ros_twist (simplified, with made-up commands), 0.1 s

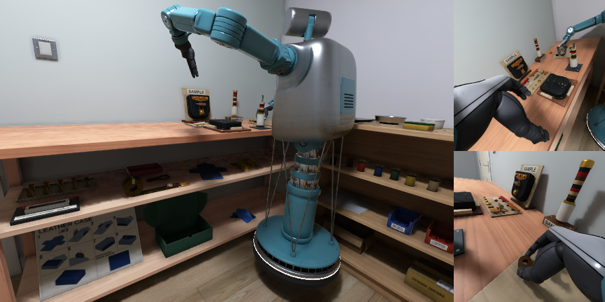R 517 -253 855, -23 45 -87, 89 46 0, 14, tips 15 25 124, 15 64 125, 6 44 71. L 356 450 1102, -19 -28 -94, -82 58 0, 81, tips 15 1 124, 21 -95 126, 5 -95 125. Base. Camera -459 1005 996, 70 -67 -24, -68 -73 5

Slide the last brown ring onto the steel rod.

right_twist: {linear: {x: 0.005, y: 0.020, z: 0.181}, angular: {x: 0.00, y: 0.00, z: 0.00}}
right_gripper: {position: 0.000}
right_thumb: {thumb_x: 0.000, thumb_y: 0.000, thumb_z: 0.000}
right_index: {index_x: 0.000, index_y: 0.000, index_z: 0.000}
right_middle: {middle_x: 0.000, middle_y: 0.000, middle_z: -0.009}
left_twist: {linear: {x: 0.000, y: 0.000, z: 0.000}, angular: {x: 0.00, y: 0.00, z: 0.00}}
left_gripper: {position: 0.081}
left_thumb: {thumb_x: 0.000, thumb_y: 0.000, thumb_z: 0.000}
left_index: {index_x: 0.000, index_y: 0.000, index_z: 0.000}
left_middle: {middle_x: 0.000, middle_y: 0.000, middle_z: 0.000}
cmd_vel: {linear: {x: 0.000, y: 0.000}, angular: {z: 0.00}}
